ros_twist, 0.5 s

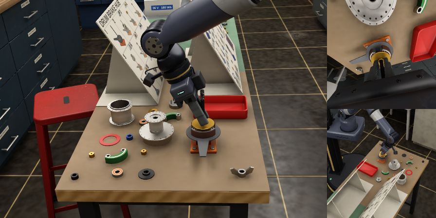R 436 -268 76, -39 14 -91, -34 -94 1, 17. Camera 682 545 573, -16 -86 -48, -97 22 -7

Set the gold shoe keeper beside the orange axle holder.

twist: {linear: {x: -0.002, y: 0.001, z: 0.146}, angular: {x: 0.00, y: 0.00, z: 0.00}}
gripper: {position: 0.000}
